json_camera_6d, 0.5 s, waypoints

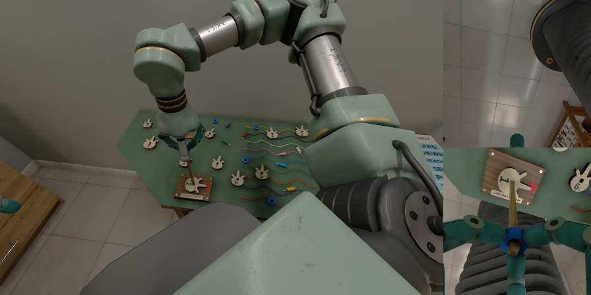R -93 9 481, 4 65 76, 95 21 -23, 19, tips 0 -21 132, 14 7 132, -14 7 132. L -381 122 233, 0 64 77, 83 -43 36, 142, tips 0 82 147, 71 -41 147, -71 -41 147. Base. Head -34 50. Camera 597, 0 -64 -77
{"right": {"position": [-0.093, 0.009, 0.481], "rotation": [0.311, -0.730, 0.609, 0.949, 0.212, -0.232], "gripper": 0.019, "thumb": [0.000, -0.021, 0.132], "index": [0.014, 0.007, 0.132], "middle": [-0.014, 0.007, 0.132]}, "left": {"position": [-0.381, 0.122, 0.233], "rotation": [-0.564, -0.637, 0.525, 0.826, -0.434, 0.361], "gripper": 0.142, "thumb": [0.000, 0.082, 0.147], "index": [0.071, -0.041, 0.147], "middle": [-0.071, -0.041, 0.147]}, "base": [0.000, 0.000, 0.000], "head": [-0.599, 0.877]}

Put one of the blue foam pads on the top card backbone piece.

{"right": {"position": [-0.092, 0.027, 0.501], "rotation": [0.312, -0.731, 0.607, 0.865, -0.045, -0.499], "gripper": 0.004, "thumb": [0.000, -0.017, 0.131], "index": [0.011, 0.005, 0.130], "middle": [-0.011, 0.004, 0.129]}, "left": {"position": [-0.381, 0.122, 0.233], "rotation": [-0.564, -0.636, 0.527, 0.826, -0.432, 0.363], "gripper": 0.142, "thumb": [0.000, 0.082, 0.147], "index": [0.071, -0.041, 0.147], "middle": [-0.071, -0.041, 0.147]}, "base": [0.000, 0.000, 0.000], "head": [-0.599, 0.877]}
